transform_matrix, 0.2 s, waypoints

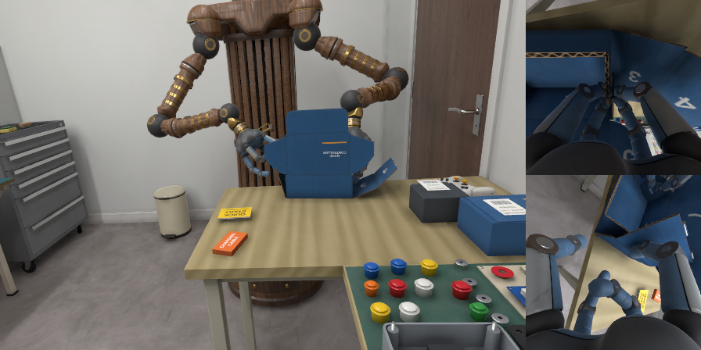R 575 70 75, 43 56 -71, 89 -37 25, 29, tips 0 -74 179, 50 1 178, 0 -26 113, -22 0 179. L 664 357 52, 48 -7 -88, -52 78 -35, 2, tips 0 10 177, 10 -1 177, 1 -11 178, -10 0 177. Base. Camera 1779 181 440, -95 -11 -31, -9 99 -8
right matrix: 0.120 0.894 0.431 0.575 0.744 -0.369 0.558 0.070 0.658 0.253 -0.709 0.075; gripper: 0.029; thumb: 0.000 -0.074 0.179; index: 0.050 0.001 0.178; middle: 0.000 -0.026 0.113; ring: -0.022 0.000 0.179
left matrix: -0.708 -0.520 0.478 0.664 -0.621 0.780 -0.071 0.357 -0.336 -0.348 -0.875 0.052; gripper: 0.002; thumb: 0.000 0.010 0.177; index: 0.010 -0.001 0.177; middle: 0.001 -0.011 0.178; ring: -0.010 0.000 0.177
base: 0.000 0.000 0.000

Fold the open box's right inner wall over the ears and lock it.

right matrix: 0.127 0.888 0.442 0.575 0.745 -0.379 0.548 0.103 0.654 0.259 -0.710 0.078; thumb: 0.000 -0.075 0.179; index: 0.053 0.000 0.179; middle: 0.000 -0.025 0.113
left matrix: -0.710 -0.524 0.470 0.665 -0.621 0.780 -0.069 0.358 -0.331 -0.342 -0.880 0.045; gripper: 0.000; thumb: 0.002 -0.013 0.161; index: -0.026 0.008 0.147; middle: -0.001 0.026 0.148; ring: 0.021 -0.007 0.154
